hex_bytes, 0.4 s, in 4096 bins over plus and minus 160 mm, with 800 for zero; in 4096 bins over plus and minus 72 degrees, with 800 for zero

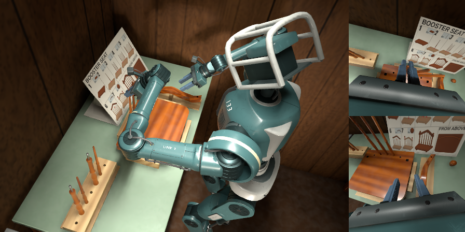R 114 1120 1061, -74 67 -8, -10 0 99, 40. L -125 1000 886, -62 76 19, 28 0 96, 6. Base. Camera 1302, 5 79 61, 100 -7 0

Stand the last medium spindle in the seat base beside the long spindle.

800800800800800800A347AB803857800800800FF3800800800
